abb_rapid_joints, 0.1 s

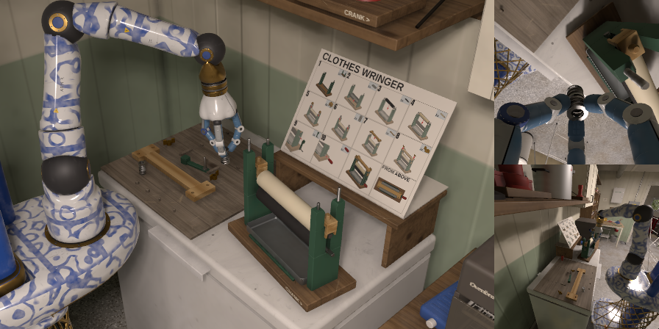R joints -56 22 -98 110 18 67 27, 384 -186 292, 3 -13 -99, 26 -96 13, 18, tips 0 -16 147, 14 9 146, -16 9 147. Torso joints 574. Base. Camera -438 -1190 1121, 55 62 -56, 74 -67 -1
MoveAbsJ [-55.7,21.5,-97.6,110.4,18.4,67.3,27.4], vmax, fine, tool0;
g_MoveTo 17.7;
Set_thumb [0.0,-16.1,147.0];
Set_index [13.8,8.9,146.4];
Set_middle [-15.8,8.7,146.8];
Set_torso [573.9];
Set_base [0.0,0.0,0.0];

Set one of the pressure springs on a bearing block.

MoveAbsJ [-32.8,23.7,-84.4,98.2,19.6,73.8,27.9], vmax, fine, tool0;
g_MoveTo 2.9;
Set_thumb [0.0,-11.3,144.9];
Set_index [8.6,6.0,143.8];
Set_middle [-10.1,5.4,144.2];
